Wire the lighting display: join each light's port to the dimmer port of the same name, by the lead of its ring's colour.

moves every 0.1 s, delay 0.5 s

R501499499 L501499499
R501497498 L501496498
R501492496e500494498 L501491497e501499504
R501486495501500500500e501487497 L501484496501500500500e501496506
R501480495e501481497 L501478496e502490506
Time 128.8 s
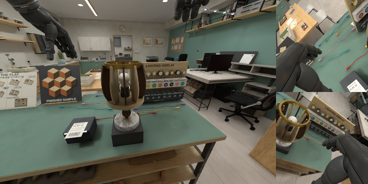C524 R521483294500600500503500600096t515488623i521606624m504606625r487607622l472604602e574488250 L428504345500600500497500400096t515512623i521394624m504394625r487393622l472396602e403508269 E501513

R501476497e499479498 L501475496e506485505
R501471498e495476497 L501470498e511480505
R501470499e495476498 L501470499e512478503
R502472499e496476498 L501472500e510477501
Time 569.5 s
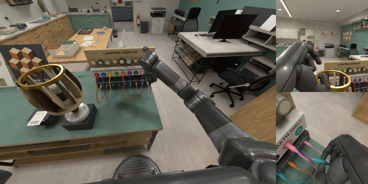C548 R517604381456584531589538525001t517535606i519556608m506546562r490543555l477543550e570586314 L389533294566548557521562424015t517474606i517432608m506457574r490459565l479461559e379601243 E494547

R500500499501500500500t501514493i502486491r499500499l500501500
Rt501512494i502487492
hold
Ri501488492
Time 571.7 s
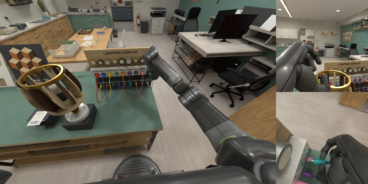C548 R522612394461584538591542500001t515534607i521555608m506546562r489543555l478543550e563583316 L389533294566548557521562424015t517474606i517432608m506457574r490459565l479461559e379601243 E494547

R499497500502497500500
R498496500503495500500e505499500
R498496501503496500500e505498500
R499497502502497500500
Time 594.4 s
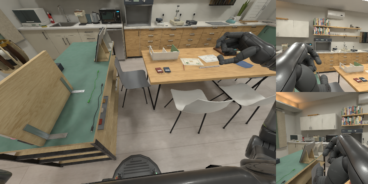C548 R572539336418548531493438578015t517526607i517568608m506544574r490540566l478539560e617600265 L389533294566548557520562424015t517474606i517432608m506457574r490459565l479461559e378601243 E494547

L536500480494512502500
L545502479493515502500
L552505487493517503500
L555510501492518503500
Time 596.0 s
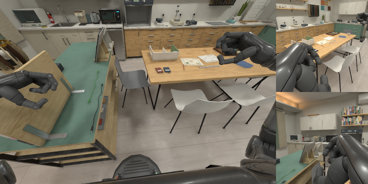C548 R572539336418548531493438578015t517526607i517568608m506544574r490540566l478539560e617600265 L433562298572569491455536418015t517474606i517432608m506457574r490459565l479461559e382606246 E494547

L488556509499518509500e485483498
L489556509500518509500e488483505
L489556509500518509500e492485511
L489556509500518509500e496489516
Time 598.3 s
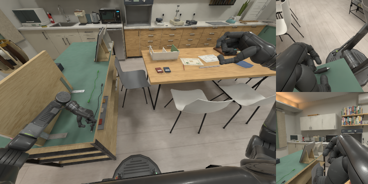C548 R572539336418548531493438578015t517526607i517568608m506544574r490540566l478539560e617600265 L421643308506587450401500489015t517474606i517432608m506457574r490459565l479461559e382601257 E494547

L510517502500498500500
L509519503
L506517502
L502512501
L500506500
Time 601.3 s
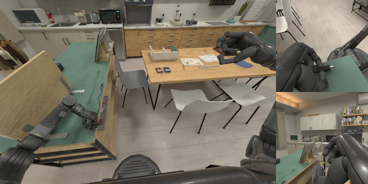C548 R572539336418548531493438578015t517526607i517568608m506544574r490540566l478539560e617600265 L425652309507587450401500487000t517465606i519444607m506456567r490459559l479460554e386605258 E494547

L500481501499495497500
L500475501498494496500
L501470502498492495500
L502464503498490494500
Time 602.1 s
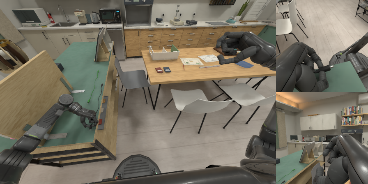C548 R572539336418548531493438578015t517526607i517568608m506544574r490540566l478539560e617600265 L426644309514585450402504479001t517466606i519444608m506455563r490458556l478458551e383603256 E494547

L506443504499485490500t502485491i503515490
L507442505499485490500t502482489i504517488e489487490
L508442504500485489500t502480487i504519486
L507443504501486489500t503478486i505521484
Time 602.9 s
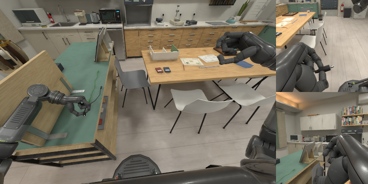C548 R572539336418548531493438578015t517526607i517568608m506544574r490540566l478539560e617600265 L431605313551576459419525446001t517465606i519444607m506455563r490457556l478458551e375596248 E494547

L510445500504487491500
L510446496505487491500e491488490
L509450491505486491500
L508455486505487491500
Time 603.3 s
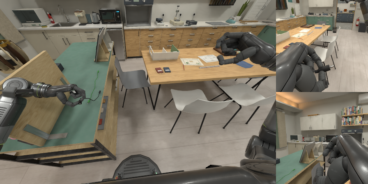C548 R572539336418548531493438578015t517526607i517568608m506544574r490540566l478539560e617600265 L435583315567569473435536433000t516465606i519444608m506455563r490457556l478458551e373592245 E494547

L507460485505488492500
L506465485505490493500
L505471485505491495500
L504478486504493496500
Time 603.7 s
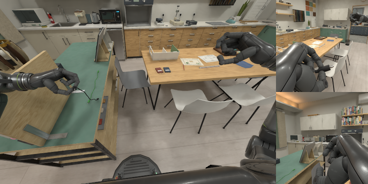C548 R572539336418548531493438578015t517526607i517568608m506544574r490540566l478539560e617600265 L439561315578561490453547425000t516465606i519444608m506455563r490457556l478458551e369587242 E494547

L503483486503494496500
L501489487503495497500
L500494487502496498500
L500497491
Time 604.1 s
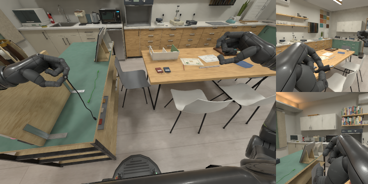C548 R572539336418548531493438578015t517526607i517568608m506544574r490540566l478539560e617600266 L442545310584553506470556423000t516465606i519444608m506455563r490457556l478458551e368585236 E494547

L500499496
hold
hold
hold
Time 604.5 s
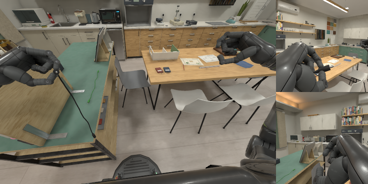C548 R572539336418548531493438578015t517526607i517568608m506544574r490540566l478539560e617600266 L443539305586549516479561423000t516465606i519444608m506455563r490457556l478458551e368587232 E494547

hold
hold
hold
hold
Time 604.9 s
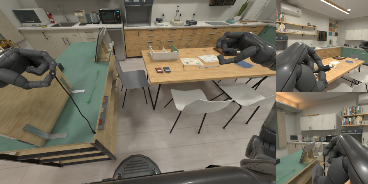C548 R572539336418548531493438578015t517526607i517568608m506544574r490540566l478539560e617600266 L443539303586548517481561423000t516465606i519444608m506455563r490457556l478458551e369588231 E494547

hold
B498500498
B489500490
B476501479
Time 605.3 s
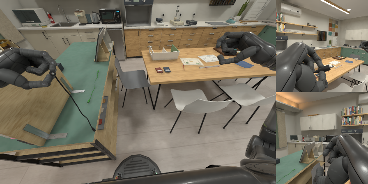C548 R572539336418548531493438578015t517526607i517568608m506544574r490540566l478539560e617600266 L443539303586549517481561423000t516465606i519444608m506455563r490457556l478458551e369588231 E494547

L500498496501500500500 B462502467
L501497491t503477485 B453503459
Lt502481488i504519485m500499499r500499499l500499499 B448503455
Lt501486492i503516489m500499498r500499498 B449503456
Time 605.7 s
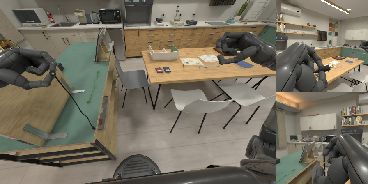C548 R572539336418548531493438578015t517526607i517568608m506544574r490540566l478539560e617600263 L443539303586549517481561423000t516465606i519444608m506455563r490457556l478458551e369588231 E494547

Lt501490494i502512492 B454502460
B466502469
Lt502490494m500500501r500500501 B479501480
B492501493
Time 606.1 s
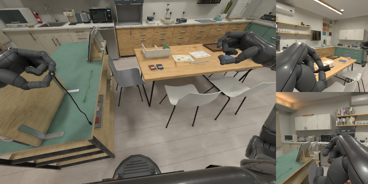C548 R572539335418548531493438578015t517526607i517568608m506544574r490540566l478539560e617600260 L443539302586548517480562424000t516465606i519444608m506455563r490457556l478458551e369588230 E494547

B498504499
B498510500
B494517499
B491524498
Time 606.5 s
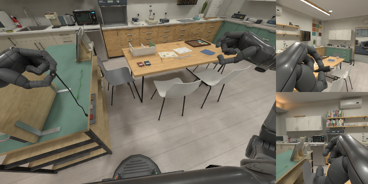C547 R572539337418548531493438578015t517526607i517568608m506544574r490540566l478539560e616600267 L443539304586548517480562424001t515465606i521444608m506455561r490456554l478457550e368588234 E494547

B488531497
B486536496
B484542496
B483546496
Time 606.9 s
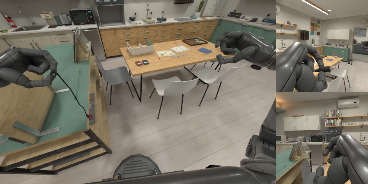C548 R572540337418548531493439579015t517526607i517568608m506544574r490540566l478539560e615599264 L443539303586549517480561423001t515465606i521444608m506454562r490456555l478457550e367588229 E494547

Lt503489494i500511493l501501501 B481552495
B480556494
B478560494
B477562494
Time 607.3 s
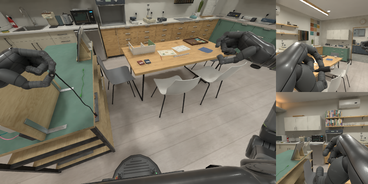C548 R572539336418548531493438578015t517526607i517568608m506544574r490540566l478539560e614599265 L443539303586548517481562424001t515465606i521444608m506454562r490456555l478457550e366588231 E494547

B476565494
B476568493
B475569493
Lt504489494 B474571493
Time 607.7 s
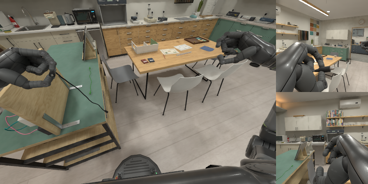C548 R572539336418548531493438578015t517526607i517568608m506544574r490540566l478539560e613600264 L443539303586549517480561424001t515465606i522445608m506454562r490456556l478458551e365588230 E494547

B474570494
B475569494
B476567494
B476567493
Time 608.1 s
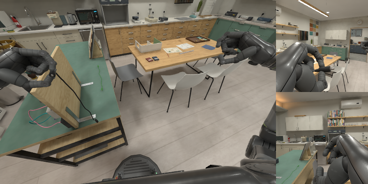C548 R572539336418548531493438578015t517526607i517568608m506544574r490540566l478539560e613600264 L443539303586549517480562424001t515465606i522445608m506454562r490456556l478458551e365588230 E494547

B477563494
B478561494
B480556495
B481552495
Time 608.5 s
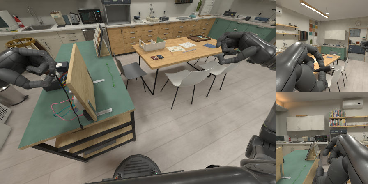C548 R572539336418548531493438578015t517526607i517568608m506544574r490540566l478539560e613600264 L443539303586548517481562424001t516465606i522445608m506454562r490456556l478458551e365588230 E494547

B482548495
B484542496
B487536496
B489530497
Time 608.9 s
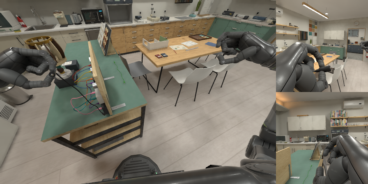C548 R572539336418548531493438578015t517526607i517568608m506544574r490540566l478539560e615600265 L443539303586548517481562424001t516465606i522445608m506454562r490456556l478458551e367588231 E494547

B491525497
Lt504489494 B493519499
B496512499
hold
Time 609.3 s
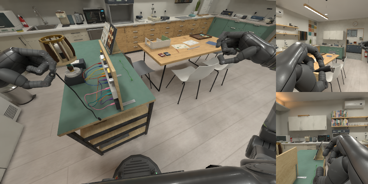C548 R572539336418548531493438578015t517526607i517568608m506544574r490540566l478539560e616600265 L443539303586548517481562424001t516465606i522445608m506454562r490456556l478458551e368588231 E494547

B505506501
B515514504
B526525506
B535533508
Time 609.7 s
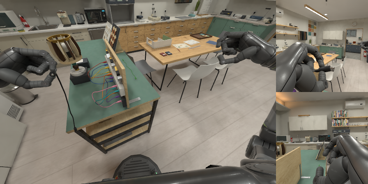C548 R572539336418548531493438578015t517526607i517568608m506544574r490540566l478539560e617600266 L444539303586548517481562424001t516465606i522445608m506454562r490456556l478458551e369588232 E494547

B541539509
B542540509
B539537509
L505498496 B532530507
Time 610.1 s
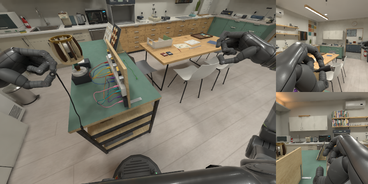C547 R572539337418548531493438578015t517526607i517568608m506544574r490540566l478539560e612600270 L443538304585549517480562424001t517466606i522445608m506454562r490456556l478458551e364588235 E494547

B522520505
B510509502
hold
hold
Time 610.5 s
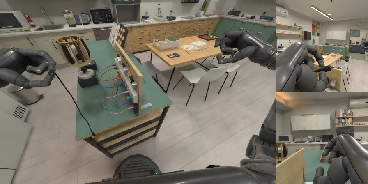C548 R572539336418549531493438578015t517526607i517568608m506544574r490540566l478539560e616600267 L443539303586548517481561423001t517466606i522445608m506454562r490456556l478458551e368588232 E494547

hold
hold
hold
hold
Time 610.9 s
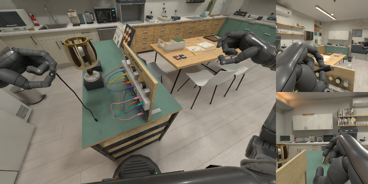C548 R573539336418549531493438578015t517526607i517568608m506544574r490540566l478539560e618600264 L444539302586548517481561423001t517466606i522445608m506454562r490456556l478458551e370588230 E494547

hold
Lt504488494i499512493
hold
hold
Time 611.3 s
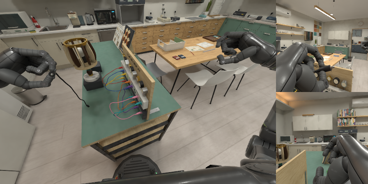C548 R572539336418548531493438578015t517526607i517568608m506544574r490540566l478539560e616600266 L443539303586549517480562424001t517466606i522445608m506454562r490456556l478458551e368588232 E494547

hold
hold
hold
hold
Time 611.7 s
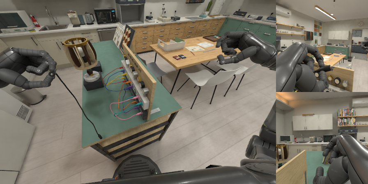C548 R572539336418548531493438578015t517526607i517568608m506544574r490540566l478539560e617600266 L443539303586548517481562424001t518466606i522445608m506454562r490456556l478458551e369588231 E494547

hold
hold
hold
hold
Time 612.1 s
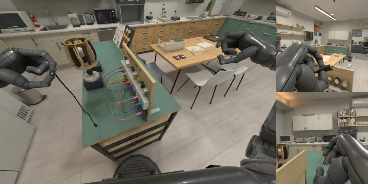C548 R572539336418548531493438578015t517526607i517568608m506544574r490540566l478539560e617600266 L443539303586548517481562424001t518466606i521444608m506454562r490456556l478458551e369588231 E494547

hold
hold
hold
hold
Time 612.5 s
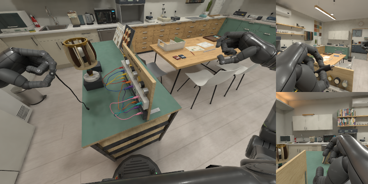C548 R572539336418548531493438578015t517526607i517568608m506544574r490540566l478539560e617600266 L443539303586548517481562424001t518466606i521444608m506454562r490456556l478458551e369588231 E494547

hold
hold
hold
hold
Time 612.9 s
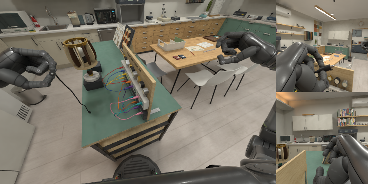C548 R572539336418548531493438578015t517526607i517568608m506544574r490540566l478539560e617600266 L443539303586548517481562424001t518466606i521444608m506454562r490456556l478458551e369588231 E494547

hold
hold
hold
hold
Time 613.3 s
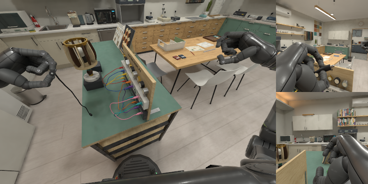C548 R572539336418548531493438578015t517526607i517568608m506544574r490540566l478539560e617600266 L443539303586548517481562424001t518466606i521444608m506454562r490456556l478458551e369588231 E494547

hold
hold
hold
hold
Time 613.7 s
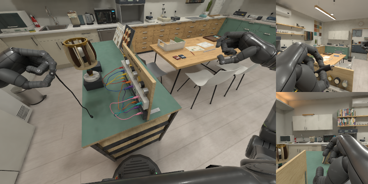C548 R572539336418548531493438578015t517526607i517568608m506544574r490540566l478539560e617600266 L443539303586548517481562424001t519466606i521444608m506454562r490456556l478458551e369588231 E494547

hold
hold
hold
hold
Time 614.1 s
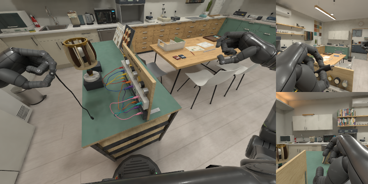C548 R572539336418548531493438578015t517526607i517568608m506544574r490540566l478539560e617600266 L443539303586548517481562424001t519466606i521444608m506454562r490456556l478458551e369588231 E494547

hold
hold
hold
hold
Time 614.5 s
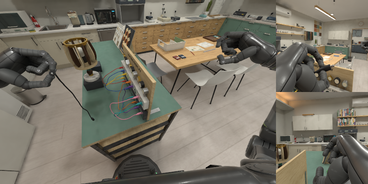C548 R572539336418548531493438578015t517526607i517568608m506544574r490540566l478539560e617600266 L443539303586548517481562424001t519466606i521444608m506454562r490456556l478458551e369588231 E494547

hold
hold
Lt501489494i500512492
hold
